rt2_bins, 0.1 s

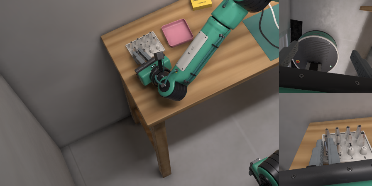R 596 -644 816, 15 -95 -28, -99 -16 0, 10. L 499 -36 929, 0 0 -100, 0 -100 0, 110. Camera 817 134 2186, -11 -42 -90, -90 43 -10

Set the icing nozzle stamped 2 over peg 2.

0 128 129 127 128 128 128 236 128 128 128 128 128 128 0
